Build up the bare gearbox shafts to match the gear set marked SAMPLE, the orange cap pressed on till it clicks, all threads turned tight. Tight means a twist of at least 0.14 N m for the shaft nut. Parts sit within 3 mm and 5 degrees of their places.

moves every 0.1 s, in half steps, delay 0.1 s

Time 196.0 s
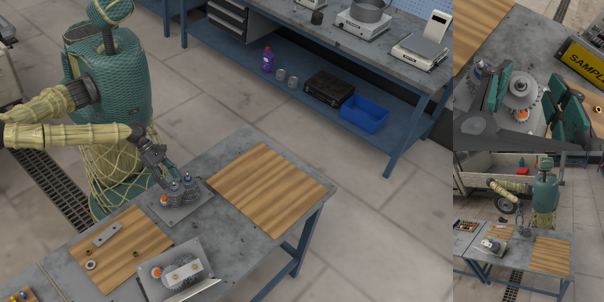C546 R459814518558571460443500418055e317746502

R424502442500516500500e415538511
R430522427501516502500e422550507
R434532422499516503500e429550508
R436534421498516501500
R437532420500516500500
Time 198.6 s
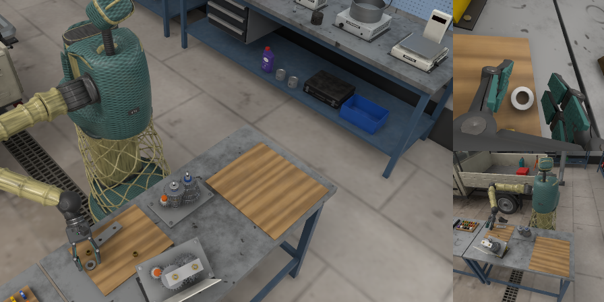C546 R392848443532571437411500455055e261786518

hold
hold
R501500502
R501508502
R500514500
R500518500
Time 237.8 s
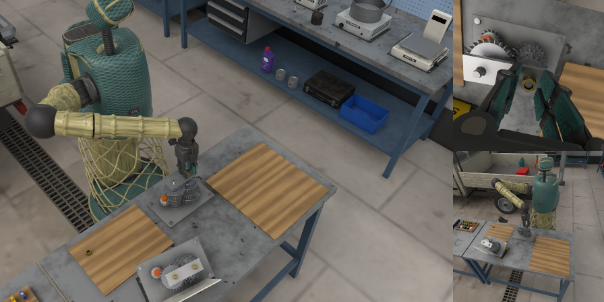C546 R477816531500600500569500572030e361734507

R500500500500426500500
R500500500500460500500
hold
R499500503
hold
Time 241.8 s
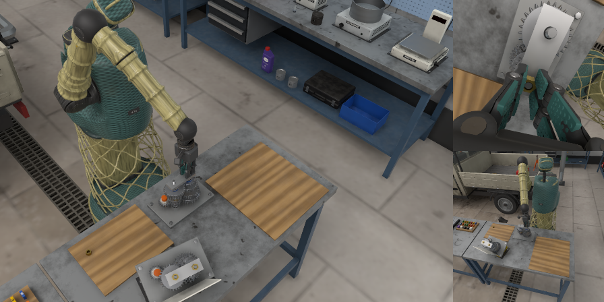C546 R477817531500600500423500564015e394684578

hold
R500500500500500500500
hold
hold
hold
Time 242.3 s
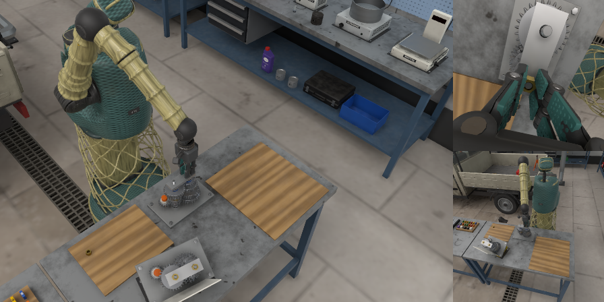C546 R477817531500600500429500570015e395684579

R500500500500498500515
hold
hold
hold
R501500502500496500500
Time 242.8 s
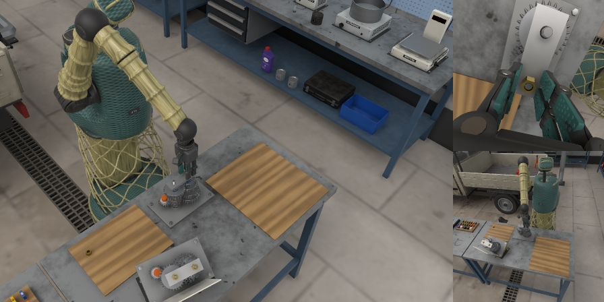C546 R477817531500600500428500570030e395684579

R502498503500466500500
R504498503500432500500
R502498499498408501500e456512429
R500500500498394501500
R500500500500390500500
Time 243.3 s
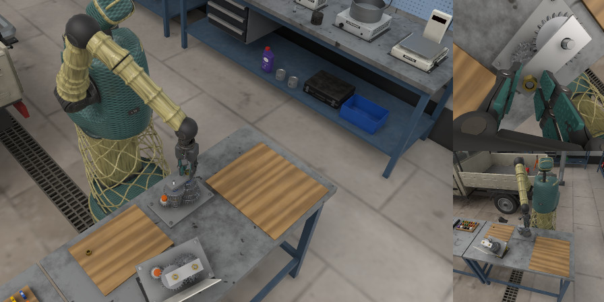C546 R477816531500600500403500523030e389686569

R500500500500390500500
R500500500500390500500e451534413
R500500500500388500500
R499500498500390500500
R500500500499388498500e462548423
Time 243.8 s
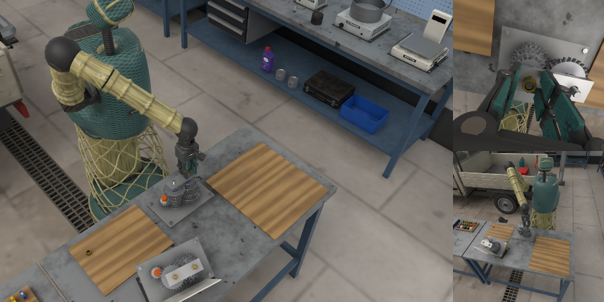C546 R477816531500600500431500427030e377694547

R501500502499388498500
R498502501500388500500e470554430
R498502501500390500500
R501500502500388500500e478554439
R501500502500388500500
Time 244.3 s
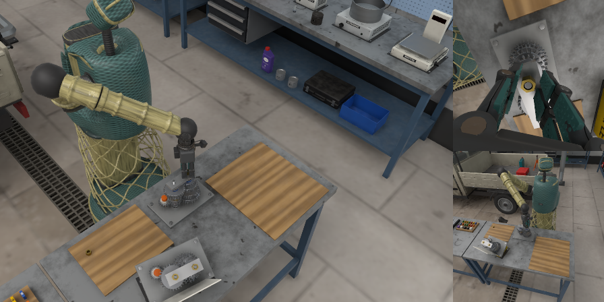C546 R477816531500600500528500404030e368707528

R500500500500388500500e483554450
R500500500499390498500
R500500500499390498500e487552459
R499502503498388501500
R501502502498388501500e491550464
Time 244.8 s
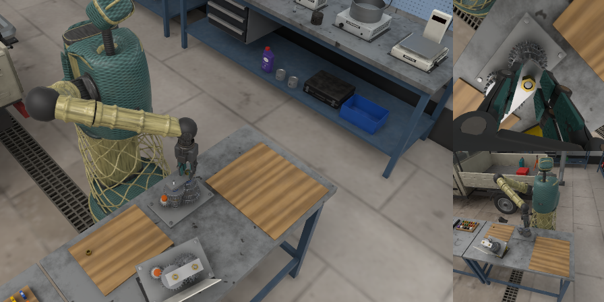C546 R477816531501600500597499476030e363721515

R501500502500390500500
R500500500500394500500
R500500500500394500500e494544473
R501500502500394500500
R500502500500400500500
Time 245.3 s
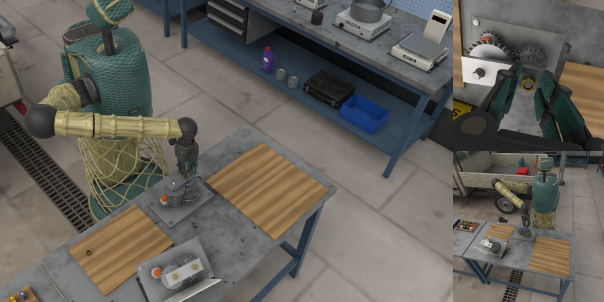C546 R477816531500600500578500563030e362733507

R500500500500412500500e496534481
R501500502499440498500
R501500502500474500500
hold
R501500502
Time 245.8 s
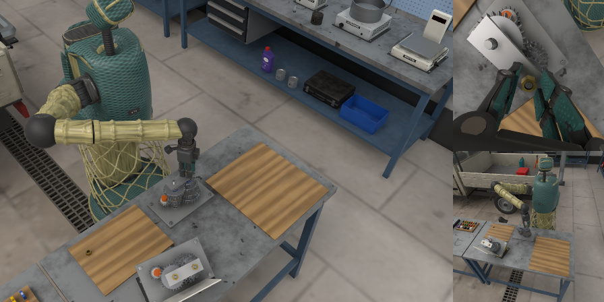C546 R477816531500600500523500597030e361740503

hold
hold
R500500500
R500500500
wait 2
R500500500500500500470
hold
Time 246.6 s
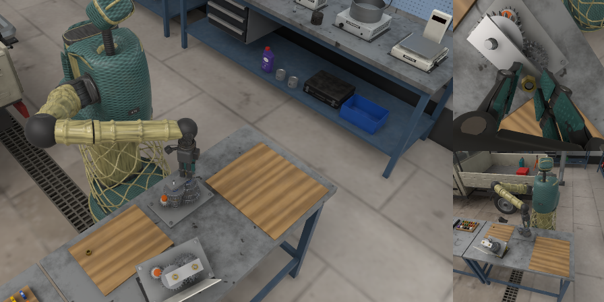C546 R477816531500600500523500597030e361740503

hold
hold
hold
hold
R500500500500510500500
R500500500500542500500
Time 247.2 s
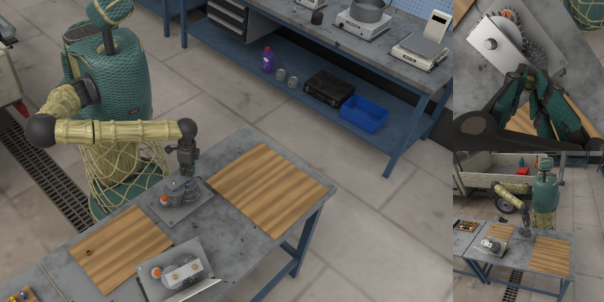C546 R477817531500600500523500597015e361740503

R500500500500574500500e500476512
R500500500500594500500
R500500500500604500500e503464521
R500500500500606500500
R500500500500606500500e505460525
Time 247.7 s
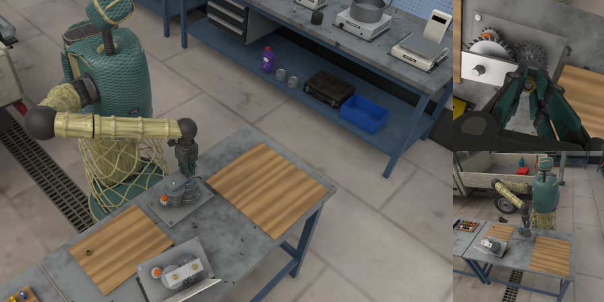C546 R477817531500600500579500561015e361733507

R500500500501610502500
R500500500501612502500e508454530
R500498500500612500500
R500498500500612500500e512452537
R500498500501612502500
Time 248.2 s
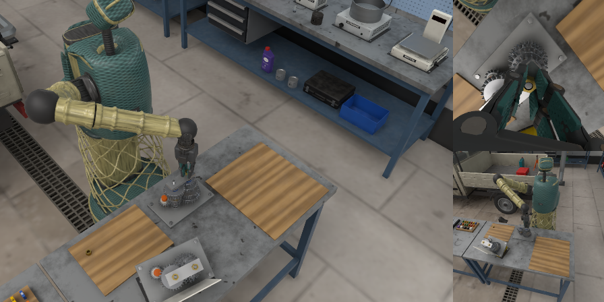C546 R477817531500600500597500474015e363721515

R502498499501612502500
R502498499500610500500e518448549
R502498499500612500500
R502498499501612502500e523448558
R502498499501612502500
